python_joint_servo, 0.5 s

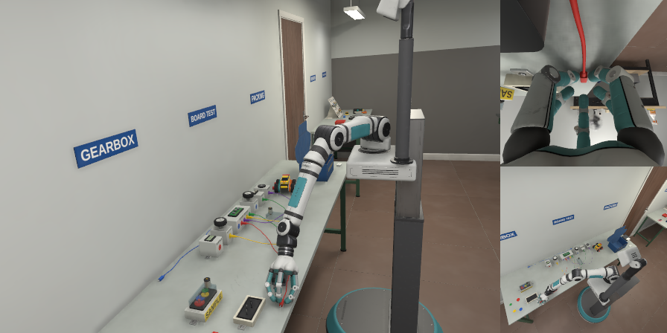R joints -63 80 64 -88 -19 28, 330 722 27, -4 65 -76, -62 58 53, 34, tips 0 -25 146, 24 -8 146, 15 21 147, -15 20 147, -24 -8 147. Torso joints 833. Base. Camera -27 1761 843, 37 -89 -28, -93 -36 -8
arm.servo_j([-1.106, 1.390, 1.125, -1.538, -0.332, 0.495])
arm.gripper.move(0.034)
arm.move_thumb(0.000, -0.025, 0.146)
arm.move_index(0.024, -0.008, 0.146)
arm.move_middle(0.015, 0.021, 0.147)
arm.move_ring(-0.015, 0.020, 0.147)
arm.move_little(-0.024, -0.008, 0.147)
torso.move(0.833)
base.move(0.000, 0.000, 0.000)

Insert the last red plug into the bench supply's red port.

arm.servo_j([-1.103, 1.402, 1.122, -1.516, -0.335, 0.468])
arm.gripper.move(0.020)
arm.move_thumb(0.000, -0.020, 0.147)
arm.move_index(0.019, -0.006, 0.146)
arm.move_middle(0.010, 0.014, 0.146)
arm.move_ring(-0.009, 0.014, 0.146)
arm.move_little(-0.016, -0.006, 0.146)
